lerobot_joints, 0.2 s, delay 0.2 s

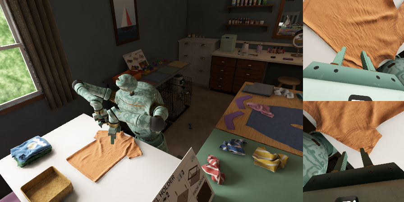R joints 148 43 -110 136 144 -87 44, 382 -141 78, -5 7 -100, 91 -42 -7, 40. L joints 133 33 -93 117 135 -99 57, 488 82 106, 14 -11 -98, -84 -54 -6, 46. Torso joints 136. Base. Camera 1071 877 920, -69 -53 -49, -58 81 -6
{"right_j1.pos": 148.2, "right_j2.pos": 43.0, "right_j3.pos": -109.9, "right_j4.pos": 135.8, "right_j5.pos": 143.7, "right_j6.pos": -86.7, "right_j7.pos": 44.0, "right_grip.pos": 37, "left_j1.pos": 132.7, "left_j2.pos": 32.9, "left_j3.pos": -93.3, "left_j4.pos": 116.6, "left_j5.pos": 134.6, "left_j6.pos": -99.4, "left_j7.pos": 56.8, "left_grip.pos": 42, "t1.pos": 135.9, "forward.pos": 0.0, "left.pos": 0.0, "turn_left.pos": 0.0}

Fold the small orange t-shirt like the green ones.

{"right_j1.pos": 151.4, "right_j2.pos": 45.6, "right_j3.pos": -115.0, "right_j4.pos": 133.8, "right_j5.pos": 143.4, "right_j6.pos": -87.6, "right_j7.pos": 49.2, "right_grip.pos": 40, "left_j1.pos": 133.6, "left_j2.pos": 23.5, "left_j3.pos": -96.4, "left_j4.pos": 102.9, "left_j5.pos": 127.1, "left_j6.pos": -96.8, "left_j7.pos": 67.2, "left_grip.pos": 42, "t1.pos": 136.4, "forward.pos": 0.0, "left.pos": 0.2, "turn_left.pos": 0.0}
